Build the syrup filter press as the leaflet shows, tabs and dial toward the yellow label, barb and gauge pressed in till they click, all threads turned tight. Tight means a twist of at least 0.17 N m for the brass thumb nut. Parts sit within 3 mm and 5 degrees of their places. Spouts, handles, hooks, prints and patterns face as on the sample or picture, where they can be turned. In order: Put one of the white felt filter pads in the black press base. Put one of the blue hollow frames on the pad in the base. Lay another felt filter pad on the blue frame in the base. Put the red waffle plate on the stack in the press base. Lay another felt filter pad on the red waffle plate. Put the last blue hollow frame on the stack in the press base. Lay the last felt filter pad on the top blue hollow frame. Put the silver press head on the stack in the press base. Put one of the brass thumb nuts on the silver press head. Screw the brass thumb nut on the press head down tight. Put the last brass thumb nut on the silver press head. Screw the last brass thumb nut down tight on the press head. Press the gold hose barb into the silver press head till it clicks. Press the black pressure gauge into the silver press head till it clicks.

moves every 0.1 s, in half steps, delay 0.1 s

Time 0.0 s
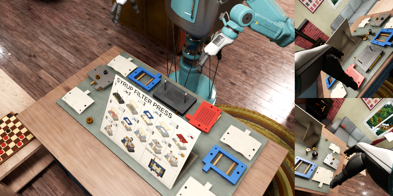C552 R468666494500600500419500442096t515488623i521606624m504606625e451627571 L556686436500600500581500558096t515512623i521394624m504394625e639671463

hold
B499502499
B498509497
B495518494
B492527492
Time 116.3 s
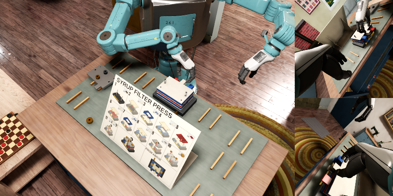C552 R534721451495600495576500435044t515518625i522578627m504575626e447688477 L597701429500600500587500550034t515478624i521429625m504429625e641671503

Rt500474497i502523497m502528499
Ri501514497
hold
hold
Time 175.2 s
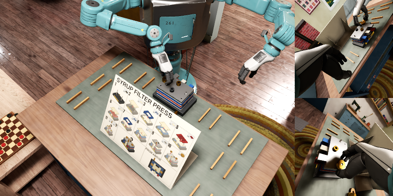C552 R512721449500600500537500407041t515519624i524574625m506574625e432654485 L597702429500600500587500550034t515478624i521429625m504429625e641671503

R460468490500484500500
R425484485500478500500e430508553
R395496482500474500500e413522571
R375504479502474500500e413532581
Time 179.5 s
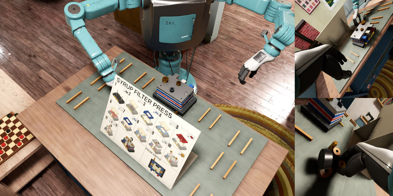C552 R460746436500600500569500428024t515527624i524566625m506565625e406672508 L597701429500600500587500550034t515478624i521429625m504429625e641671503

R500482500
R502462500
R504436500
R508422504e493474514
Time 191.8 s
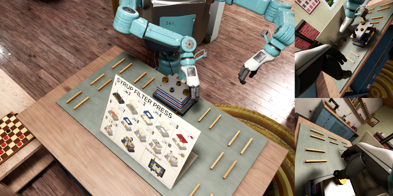C552 R540721419501598478508478403050t519515624i524580626m507580626e470657473 L597701429500600500587500550034t515478624i521429625m504429625e641671503

R471500483t497501500
R462500493t495500500e470494503
R462502507t494497500e468490505
R467502519t493494500
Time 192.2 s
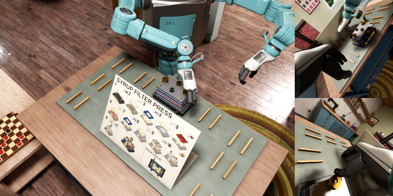C552 R535720415501598478507478403045t520520624i524580626m507580626e466657473 L597702429500600500587500550034t515478624i521429625m504429625e641671503

R479504529t495493500
R493502532t498492501
R507502532t500493501
R519500527t501495500
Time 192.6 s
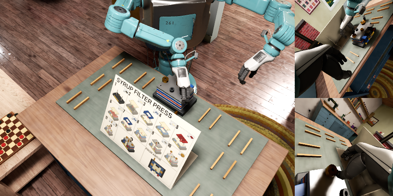C552 R530721420501598478508478403050t512515624i524580626m507580626e461656474 L597702429500600500587500550034t515478624i521429625m504429625e641671503

R527500519t502499500
R534500507t504501500
R536500495e536498497
R533500483t505504500
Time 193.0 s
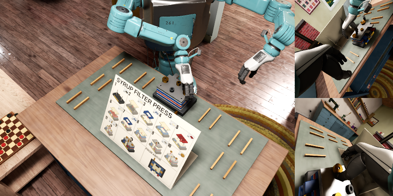C552 R535721424501598478508478403056t511509624i524580626m507580626e464656474 L597701429500600500587500550034t515478624i521429625m504429625e641671503

R521500473t504506500
R507500468t502507500
R491500470
R481502475t499505500
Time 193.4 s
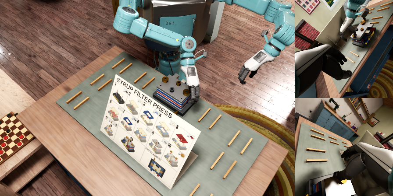C552 R540721420501598478508478403054t518511625i524580626m507580626e470657473 L597701429500600500587500550034t515478624i521429625m504429625e641671503

R479502483
R484502491t495502500
Rt493500500
Rt492498500
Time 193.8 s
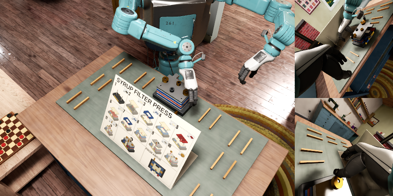C552 R538721416501598478507478403047t521518625i524580626m507580626e468658473 L597701429500600500587500550034t515478624i521429625m504429625e641671503

Rt491497499
Rt490495499
Rt490494499
R494502502t490493500
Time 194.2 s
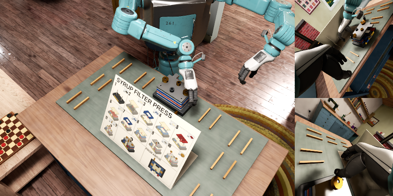C552 R538721416502598478507478403046t519519624i524580626m507580626e468658473 L597702429500600500587500550034t515478624i521429625m504429625e641671503

Rt490492500
Rt489491500
Rt489490499
R482502501t488489499
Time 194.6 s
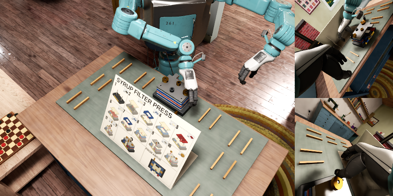C552 R538721416502598478507478403047t518518624i524580626m507580626e468658473 L597702429500600500587500550034t515478624i521429625m504429625e641671503

R468502503t488489499
R462504511t488487499
R463508521t488486499e468492505
R481506529t494487499e478490505
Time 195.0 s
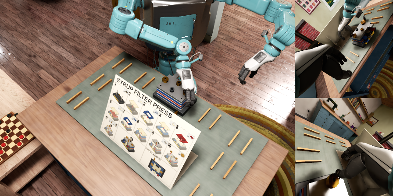C552 R533720416501598478507478403048t511517624i524580626m507580626e464657473 L597702429500600500587500550034t515478624i521429625m504429625e641671503

R497500530t504498501e492490504
R503500520t508506501
R502500508t509507501
hold
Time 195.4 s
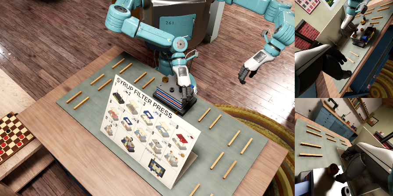C552 R531721421501598478508478403057t510508624i524580626m507580626e461656474 L597701429500600500587500550034t515478624i521429625m504429625e641671503

Rt503503501
Rt503504501
R502494500t503501500i500496500m500495500
R502482500t503507500i499496500m500496499
R502474500500494500500t503518498i499492499m500492498
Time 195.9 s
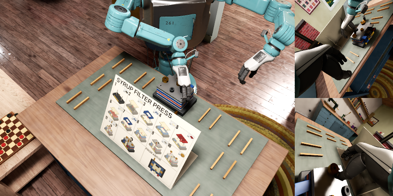C552 R531721422501598478508478403053t513511625i524579626m506579626e461655474 L597701429500600500587500550034t515478624i521429625m504429625e641671503

R502478502502480500500t504530494i499488497m499489496
R502490504506462500500t504532492i499485497m499485496
R502498504508446502500t501492501i501505501m500504502e452500510
R502502506508434502500t499481504i501510502
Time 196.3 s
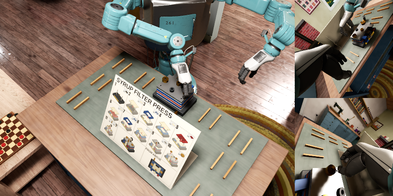C552 R532717422504598480522480404014t516537620i523566623m506566622e457654475 L597701429500600500587500550034t515478624i521429625m504429625e641671503

R502502508510428504500
R502502508510428504500e480488509
R504498504506432504500e490498504
R506498502504436504500
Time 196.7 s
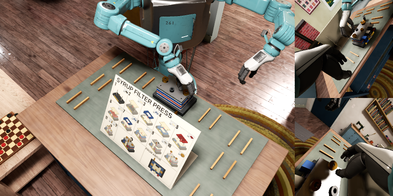C552 R532717424508599490565487425041t515519624i524575625m506575626e449653478 L597702429500600500587500550034t515478624i521429625m504429625e641671503

R506500506504434506500e491576486
R504502510504426508500
R504504510504422510500
R508502510502420510500
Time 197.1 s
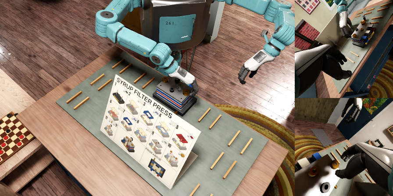C552 R533717425507600497593492463042t515518624i524575625m506575626e448664475 L597701429500600500587500550034t515478624i521429625m504429625e641671503

R508500510502426508500
R506500508500436506500
R504504506500450506500
R502512504498466506500
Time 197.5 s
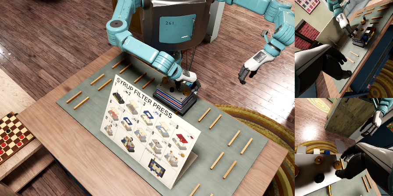C552 R534717427502600500599498514042t515518624i524576625m506575626e461672472 L597701429500600500587500550034t515478624i521429625m504429625e641671503

R502518502500480504500
R500522502
R500520500t500505500i500496500m500495500
Rt500511500i500490500m500489500
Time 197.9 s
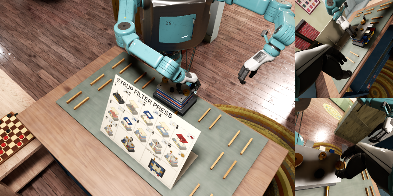C552 R534720428500600501595500531042t515518624i524576625m506575626e468674471 L597701429500600500587500550034t515478624i521429625m504429625e641671503

Rt500512500i500489500m500487500
R500500500t500511500i500489500m500494499
Rt500502499i499500499m500498498
Rt501514495i498495498m500493496
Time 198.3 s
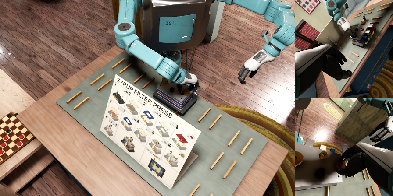C552 R535722428500600500595500531025t515527625i524566626m506566626e468675471 L597701429500600500587500550034t515478624i521429625m504429625e641671503

Rt502520493i498492497m500489495
Rt502518494
Rt502519494i499489497m499487496
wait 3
R500500500498514500500e480490501
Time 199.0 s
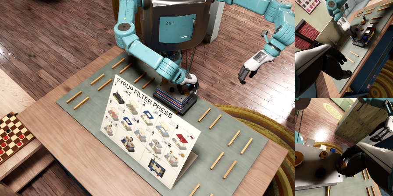C552 R534722428500600500595500530022t515529624i524566625m505566625e468675471 L597701429500600500587500550034t515478624i521429625m504429625e641671503

R500500500498526500500
R498500500500532500500
R500500500500534500500t504523492i498488497m500488495
R500500500500534500500t505526491i497487496m500486494
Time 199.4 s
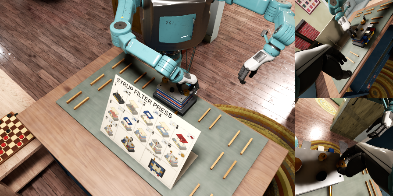C552 R534722428500600500599500516022t513529624i524566625m505565625e462673472 L597701429500600500587500550034t515478624i521429625m504429625e641671503

R500498500500532500500t507528489i497486495m500485493
R500498500500524500500
R500498498500518500500t510528489
R500498498500514500500i498487496
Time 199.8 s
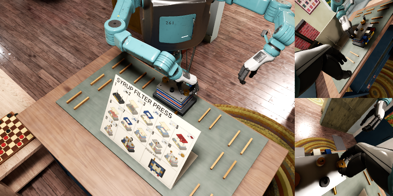C552 R534722428499600500600501495021t510529623i524565624m506565625e457671473 L597702429500600500587500550034t515478624i521429625m504429625e641671503

R500498500500512500500e490488504
R498498500500512500500t511529489
R500500500500496500500
hold
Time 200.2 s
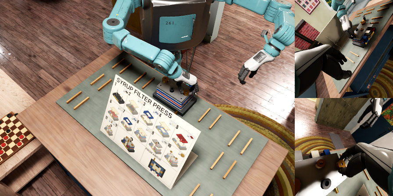C552 R534722428499600500599501486021t510530623i525565625m506565625e455670473 L597702429500600500587500550034t515478624i521429625m504429625e641671503

Rt512528488i497486495
hold
hold
R500500502500508500500
R500498502500516500500t512529489
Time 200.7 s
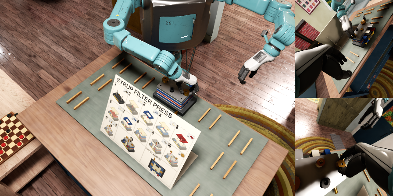C552 R534722428499600500600501491021t512529623i525565625m506565625e456670473 L597701429500600500587500550034t515478624i521429625m504429625e641671503

R500498502500518500500
R500498500500518500500
R500498500500514500500t513529488
R500498502500510500500
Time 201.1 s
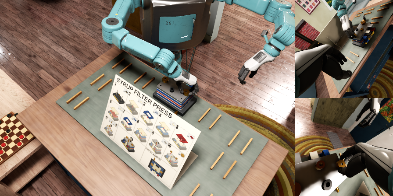C552 R534722428500600500598500480021t511529623i525565625m506565625e454669473 L597702429500600500587500550034t515478624i521429625m504429625e641671503

R500498502500506500500
R500498502500506500500
R500498502500508500500t514529488
R500498502500508500500
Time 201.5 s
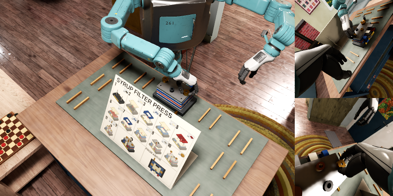C552 R534722428500600500597500476021t512529623i525565625m506565625e453668474 L597702429500600500587500550034t515478624i521429625m504429625e641671503

R500498502500506500500
R500498502500506500500t515529488i496485495m499485494
R500498502500508500500
R500498502500508500500
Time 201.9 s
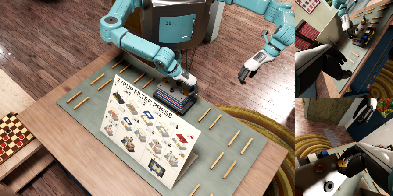C552 R534722428500600500596500472021t512529623i524565625m506565625e452668474 L597702429500600500587500550034t515478624i521429625m504429625e641671503

R500498502500508500500
R500498502500508500500
R500500500500500500500
hold
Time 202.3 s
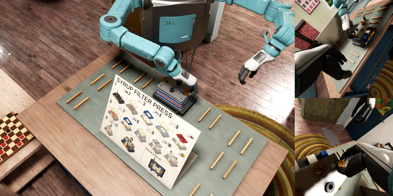C552 R534722428500600500595500467021t513529623i523566625m506565625e452667474 L597702429500600500587500550034t515478624i521429625m504429625e641671503

hold
hold
hold
R500500502500492500500t512526490i498487495m500488495
R500500502500482500500t505511497i499494498m500495498
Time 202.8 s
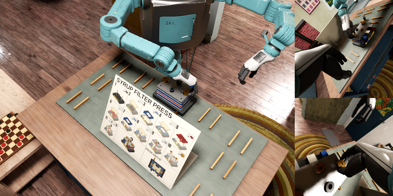C552 R534722428500600500595500469021t514529623i523566625m506564625e452667474 L597702429500600500587500550034t515478624i521429625m504429625e641671503

R500500502500486500500t499500500i500500501m500501500
Rt499499500i500501500
Rt500498500i500501500m500502500
R500500502t500498500i500502500m500502500
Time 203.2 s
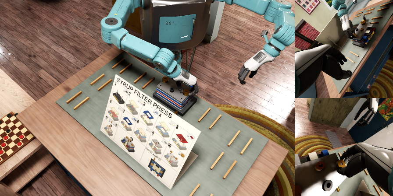C552 R534722428500600500597500478025t514527624i523568626m506566625e453669473 L597702429500600500587500550034t515478624i521429625m504429625e641671503

Rt501495500i500504500m500505500
Rt501492500i500507500m500508500
Rt501494501i500505500m501507500
Ri500502500m501503500
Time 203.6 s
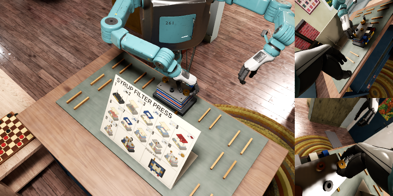C552 R534722429500600500597500477034t515522624i523572625m506571625e453669474 L597701429500600500587500550034t515478624i521429625m504429625e641671503

hold
hold
Rt500501500
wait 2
R500484500
R498470500t500504500i500497500m500497500
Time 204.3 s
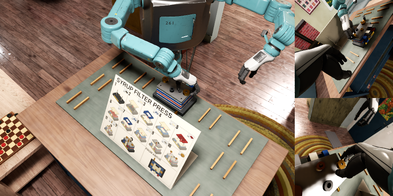C552 R534722428500600500597500477040t515520625i523574625m507574625e453669474 L597701429500600500587500550034t515478624i521429625m504429625e641671503

R492466502500508500500t500505500i500495500m500495500
R482474505500518500500m500495500
R461480513500530500500t501508498i500497499m500496499
R443482518500544500500t500501500i500499500m500499500e437452530
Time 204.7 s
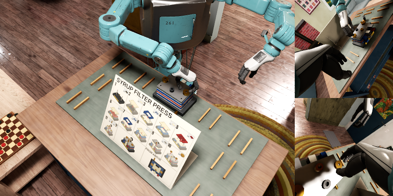C552 R533716429500600500596500472031t515524625i523570625m506570625e450665475 L597702429500600500587500550034t515478624i521429625m504429625e641671503

R425486523500556500500
R415490527500564500500
R409498529500568500500
R409506529500570500500
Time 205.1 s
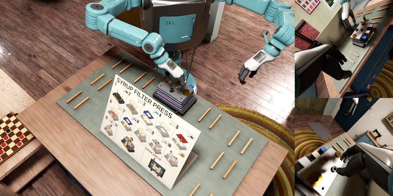C552 R518713433500600499579500439029t515525625i523569625m506569625e436656482 L597701429500600500587500550034t515478624i521429625m504429625e641671503

R413518529502572500500
R415528531502570500500
R419538533500570500500e461508529
R423544535500568500500e471512521
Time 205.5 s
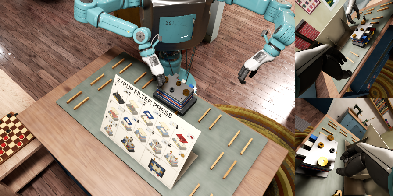C552 R499717439500600500540500408029t515525625i523569625m506569625e423654491 L597702429500600500587500550034t515478624i521429625m504429625e641671503

R431544535500562500500
R439542536502554500500
R449534530500544500500
R459526526500534502500
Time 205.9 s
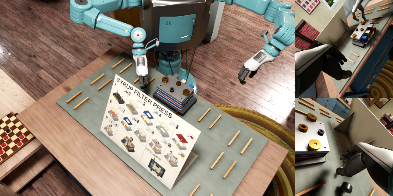C552 R485725447500600499497499400029t515525625i523569625m507569625e418658495 L597702429500600500587500550034t515478624i521429625m504429625e641671503

R471516519502524502500
R484508511502514500500
R492504506
R496502502500502500500
